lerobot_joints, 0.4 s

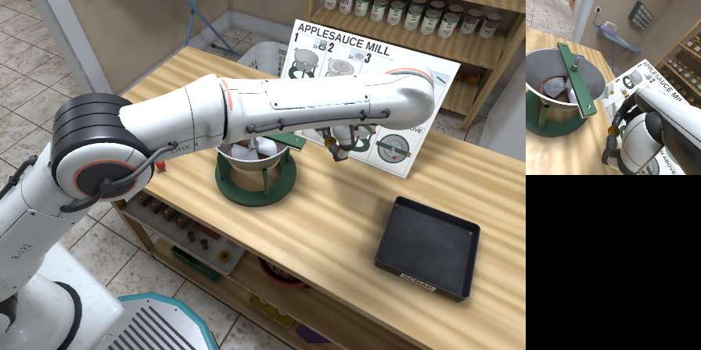R joints 32 46 56 13 92 -118, 716 -245 147, 0 4 -100, 65 76 3, 8, tips 25 46 154, 26 86 156, 9 64 89, -14 61 79, -31 60 73. Torso joints 462. Base. Camera 212 -464 729, 46 40 -79, 62 -79 -3
{"j1.pos": 32.4, "j2.pos": 46.0, "j3.pos": 55.8, "j4.pos": 12.7, "j5.pos": 91.7, "j6.pos": -117.9, "grip.pos": 6, "thumb_x.pos": 24.8, "thumb_y.pos": 45.7, "thumb_z.pos": 154.1, "index_x.pos": 26.1, "index_y.pos": 85.7, "index_z.pos": 156.0, "middle_x.pos": 9.2, "middle_y.pos": 64.3, "middle_z.pos": 88.8, "ring_x.pos": -14.0, "ring_y.pos": 61.2, "ring_z.pos": 79.2, "little_x.pos": -31.3, "little_y.pos": 59.9, "little_z.pos": 72.5, "t1.pos": 462.4, "forward.pos": 0.0, "left.pos": 0.0, "turn_left.pos": 0.0}

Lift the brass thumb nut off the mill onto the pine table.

{"j1.pos": 32.5, "j2.pos": 48.3, "j3.pos": 65.2, "j4.pos": 22.4, "j5.pos": 74.1, "j6.pos": -114.6, "grip.pos": 0, "thumb_x.pos": 26.2, "thumb_y.pos": 58.4, "thumb_z.pos": 149.5, "index_x.pos": 28.1, "index_y.pos": 72.9, "index_z.pos": 149.4, "middle_x.pos": 9.2, "middle_y.pos": 64.4, "middle_z.pos": 88.7, "ring_x.pos": -14.3, "ring_y.pos": 60.9, "ring_z.pos": 79.0, "little_x.pos": -30.8, "little_y.pos": 59.8, "little_z.pos": 72.6, "t1.pos": 462.4, "forward.pos": -0.1, "left.pos": 0.1, "turn_left.pos": 0.0}
